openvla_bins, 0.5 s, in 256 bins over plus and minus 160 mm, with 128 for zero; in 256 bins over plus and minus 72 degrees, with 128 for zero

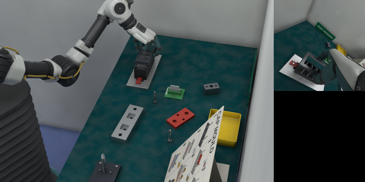R 38 -156 1806, 4 74 68, 96 16 -24, 50, tips 15 15 125, 24 80 125, 7 80 125, -10 41 57, -22 42 51. Base. Camera 1200, -4 -74 -67

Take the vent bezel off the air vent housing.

201 152 136 128 128 128 94 128 128 128 128 128 128 128 128 128 128 129 128 128 128 128 128 128 128
